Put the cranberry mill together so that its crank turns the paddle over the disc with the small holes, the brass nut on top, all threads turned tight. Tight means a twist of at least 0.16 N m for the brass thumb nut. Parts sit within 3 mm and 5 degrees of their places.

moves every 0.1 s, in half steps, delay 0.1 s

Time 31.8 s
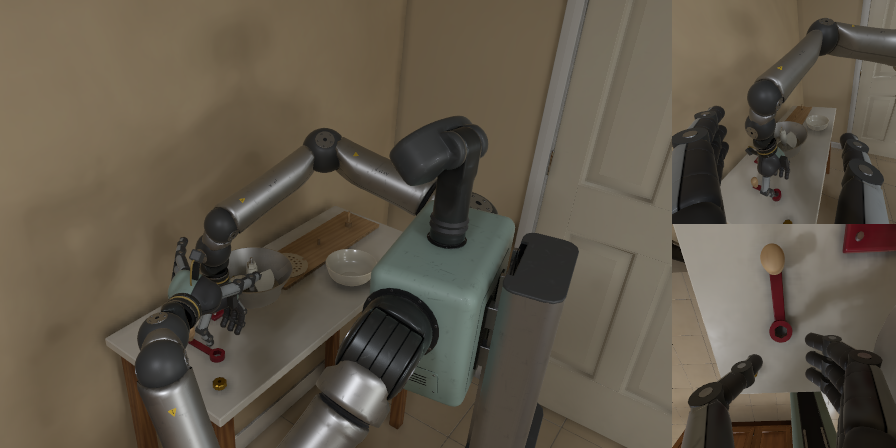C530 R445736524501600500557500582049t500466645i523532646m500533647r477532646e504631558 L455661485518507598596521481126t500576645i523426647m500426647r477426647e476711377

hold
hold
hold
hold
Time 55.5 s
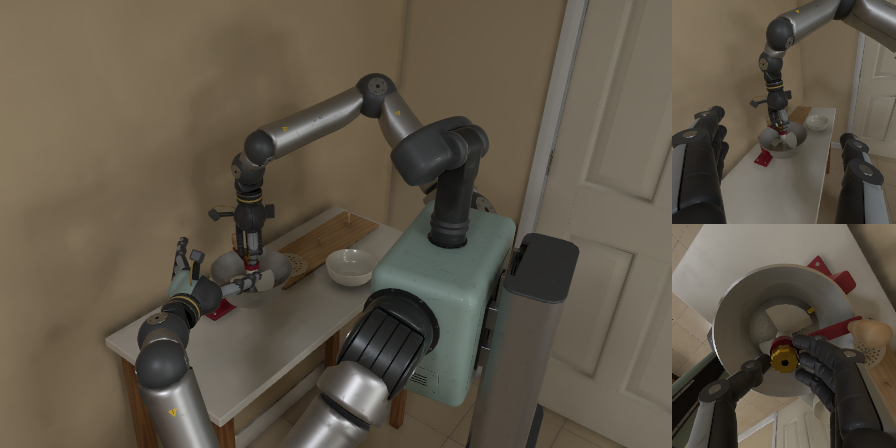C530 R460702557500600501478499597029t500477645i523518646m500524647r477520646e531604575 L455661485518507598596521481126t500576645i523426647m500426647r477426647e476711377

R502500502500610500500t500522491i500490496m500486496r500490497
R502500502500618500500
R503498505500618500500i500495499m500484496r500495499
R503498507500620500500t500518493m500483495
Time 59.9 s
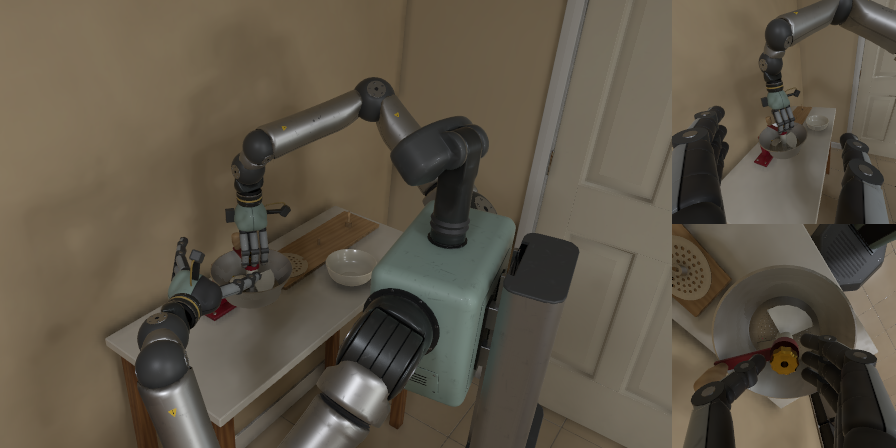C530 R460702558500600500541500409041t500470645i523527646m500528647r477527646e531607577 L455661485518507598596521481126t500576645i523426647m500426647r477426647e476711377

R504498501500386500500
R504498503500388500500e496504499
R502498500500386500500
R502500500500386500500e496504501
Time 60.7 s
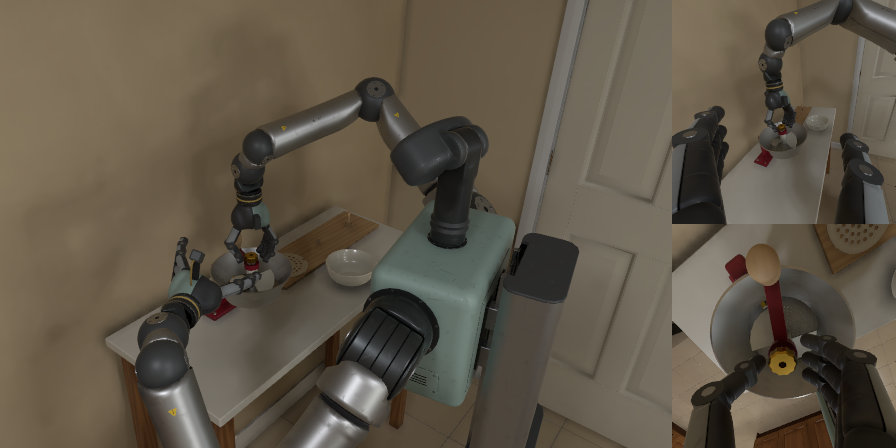C530 R460702558500600500584499554041t500470645i523527646m500528647r477528646e531607577 L455661485518507598596521481126t500576645i523426647m500426647r477426647e476711377

R502500498500386500500e496504499
R502498500500388500500
R504498501500388500500
R504498501500394502500
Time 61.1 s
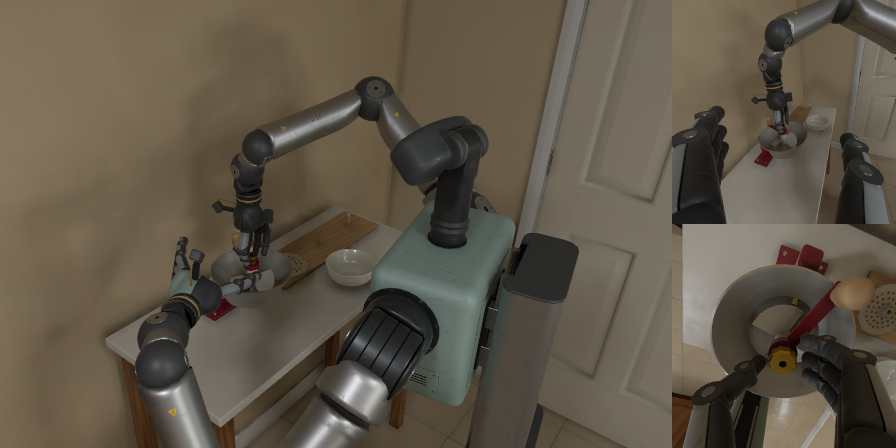C530 R460702558501600500503500600041t500470645i523527646m500528647r477528646e531605575 L455661485518507598596521481126t500576645i523426647m500426647r477426647e476711377

R502498500500434502500
hold
R504500501500498500500
hold
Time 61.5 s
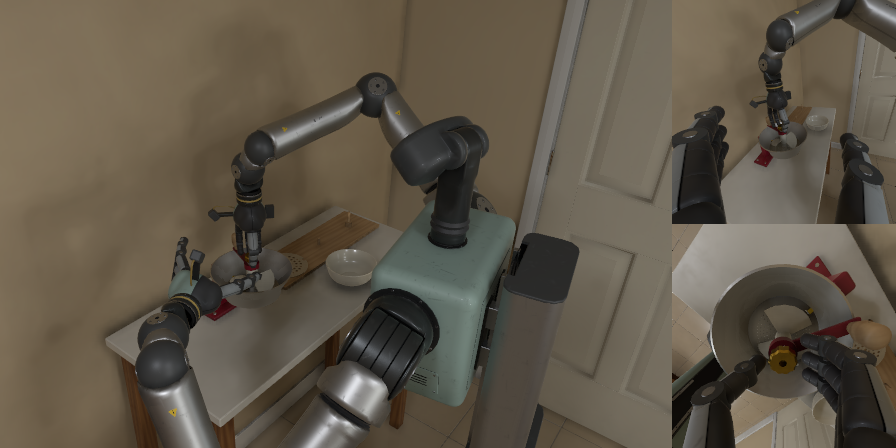C530 R460702558500600500474500597041t500470645i523527646m500528647r477528646e531604574 L455661485518507598596521481126t500576645i523426647m500426647r477426647e476711377

R504498501500500500500t500502500i500499500m500498500r500499500
Rt500505500i500496500m500495500r500495500
R504496499t500508500i500492500m500491500r500492500
Rt500510500i500491500m500495500r500490500
Rt500505500i500496500m500495500r500496500
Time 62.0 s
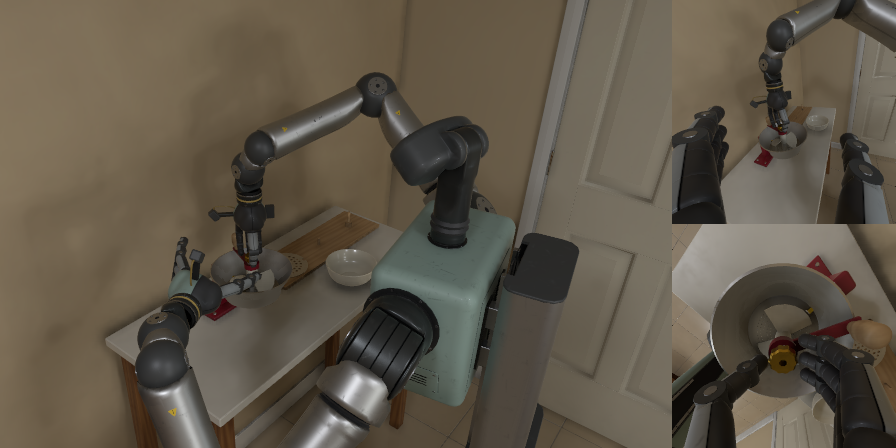C530 R460702558500600500474500596033t500473645i523524646m500524647r477524646e531603574 L455661485518507598596521481126t500576645i523426647m500426647r477426647e476711377

Rt500499500i500496500m500500499r500496500
R502500500500506500500t500508497i500498499m500494498r500498499
R502500500500548500500t500517494i500494498m500489497r500494498
R502500500500594500500t500523490i500491497m500486496r500491496
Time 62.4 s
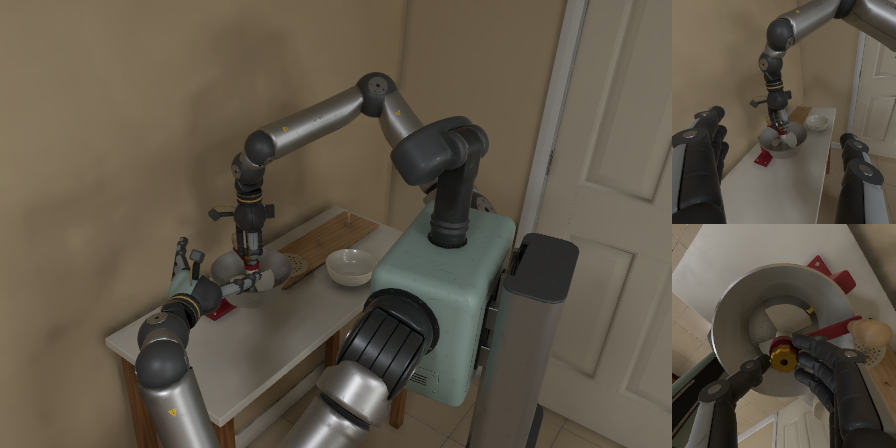C530 R460702557500600500476500597028t500476645i523518646m500523647r477518646e531603574 L455661485518507598596521481126t500576645i523426647m500426647r477426647e476711377

R502500502500614500500t500521491r500492497
R501498504500618500500t500521491i500494498m500483495r500494498
R503498507500620502500t500519493m500482495r500497500
R503500507502620500500t500517493i500499500
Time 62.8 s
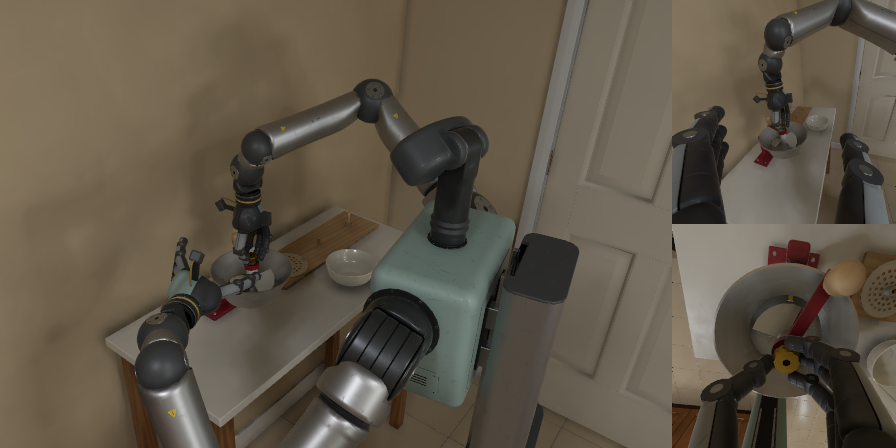C530 R460702557500600500551499586025t500481644i523510643m500524647r477510643e530609578 L455661484518507598596521481126t500576645i523426647m500426647r477426647e476711377

R505498507500618500500t500516494i500501501m500483495r500501501e491520507
R505498507500620500500t500515495i500502501e496506499
R507500505500618500500t500513495i500502501m500484496r500502501e496504499
R507500505502620500500i500502501m500485496r500502501e496500497
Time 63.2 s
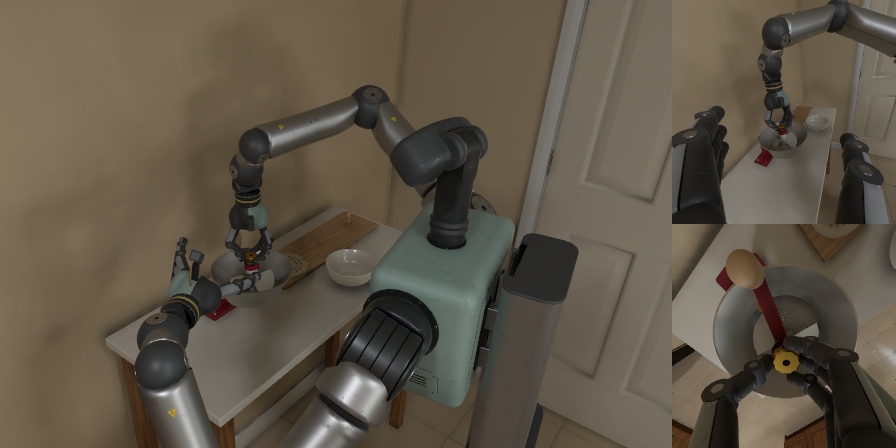C530 R459702557501600501600499502026t500480644i523510644m500524647r477509644e529612580 L455661485518507598596521481126t500576645i523426647m500426647r477426647e476711377

R507500505502620500500t500512496i500502501r500502501e497498495
R508500503500620500500t500511496m500486496r500502500e496500497
R508500503500620500500t500510496i500502500r500502500e496502499
R508500503500618500500m500487496e496504499
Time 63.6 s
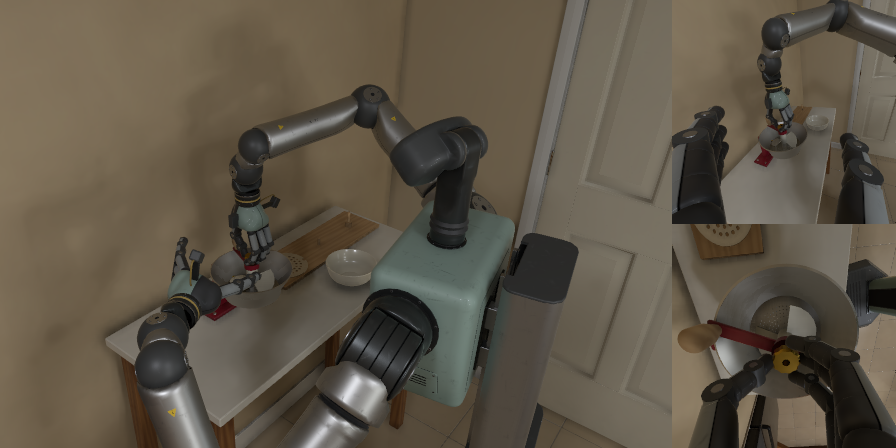C530 R459702558501600501572500431026t500480645i523511644m500524647r477511644e529612580 L455661485518507598596521481126t500576645i523426647m500426647r477426647e476711377

R508500501500620500500t500510497m500487497e496504499
R508500501500620500500t500511496e496504499
R508500501500620500500t500512496i500499500m500486496r500499500e495508503
R506500501500616500500m500485496e496504499
